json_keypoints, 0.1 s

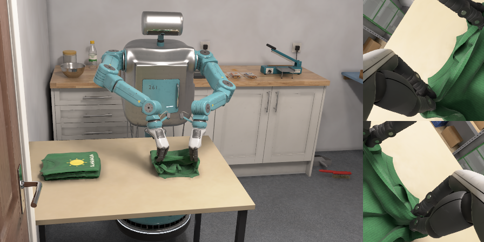R 625 -81 67, -18 -5 -98, 95 26 -19, 0, tips 16 37 125, 25 48 125, 3 46 125. L 636 64 67, -19 7 -98, -92 33 21, 0, tips 13 -38 125, 21 -47 124, 3 -48 125. Base. Camera 2236 -377 856, -91 22 -35, 21 98 5
{"right": {"points": [646.6, -75.5, 185.3, 615.3, -84.0, 69.4, 634.3, -78.9, 65.6], "thumb": [15.7, 37.3, 125.2], "index": [24.6, 47.6, 124.8], "middle": [3.4, 45.8, 124.8]}, "left": {"points": [659.9, 54.8, 184.3, 627.3, 67.0, 69.1, 645.7, 60.5, 64.9], "thumb": [12.7, -38.1, 125.1], "index": [21.0, -47.0, 124.5], "middle": [3.2, -47.5, 124.9]}, "base": [0.0, 0.0, 0.000]}

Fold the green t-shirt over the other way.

{"right": {"points": [638.3, -75.5, 202.8, 610.1, -82.8, 86.0, 629.2, -77.9, 82.8], "thumb": [17.0, 59.0, 117.4], "index": [19.3, 35.9, 119.5], "middle": [5.1, 39.9, 122.0]}, "left": {"points": [646.8, 55.6, 201.2, 619.4, 67.3, 84.5, 637.8, 60.0, 81.2], "thumb": [17.3, -60.9, 117.0], "index": [19.1, -35.4, 119.4], "middle": [4.3, -42.2, 122.3]}}
